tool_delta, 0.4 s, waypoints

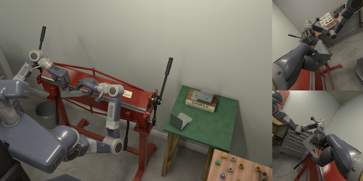R -310 954 986, -62 75 21, -64 -64 42, 40, tips 15 15 124, 20 70 126, 3 70 125, -13 68 122, -28 71 110. L -423 970 1037, 24 94 -22, -90 30 32, 0, tips 19 -39 123, 27 -50 125, 4 -48 125, -12 -46 121, -28 -49 109. Base. Camera 1945, 0 69 72, 100 0 0

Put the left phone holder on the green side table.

R496454471481491513493t499507500i500500500m501500500r500501500l500501500 L500500500500500500500t500474488i492515493m501504498r501503498l500500500 B500500500
